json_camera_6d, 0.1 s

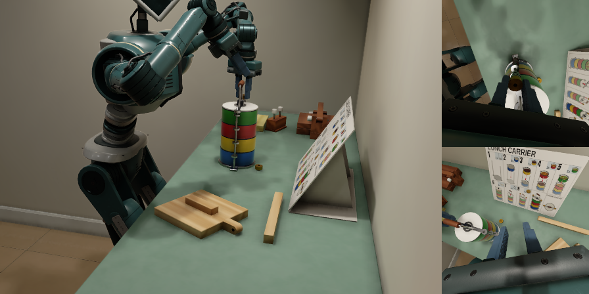R 63 -215 1356, 54 72 44, 31 32 -89, 29. L 76 -181 1670, -4 94 33, 81 22 -54, 25. Base. Camera 590, 4 -95 -32
{"right": {"position": [0.063, -0.215, 1.356], "rotation": [0.784, -0.618, 0.054, 0.313, 0.319, -0.895], "gripper": 0.029}, "left": {"position": [0.076, -0.181, 1.670], "rotation": [0.580, -0.244, 0.777, 0.813, 0.221, -0.538], "gripper": 0.025}, "base": [0.000, 0.000, 0.000]}

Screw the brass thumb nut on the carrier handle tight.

{"right": {"position": [0.062, -0.215, 1.356], "rotation": [0.784, -0.618, 0.054, 0.313, 0.319, -0.895], "gripper": 0.029}, "left": {"position": [0.076, -0.182, 1.669], "rotation": [0.888, -0.117, 0.445, 0.459, 0.307, -0.834], "gripper": 0.017}, "base": [0.000, 0.000, 0.000]}
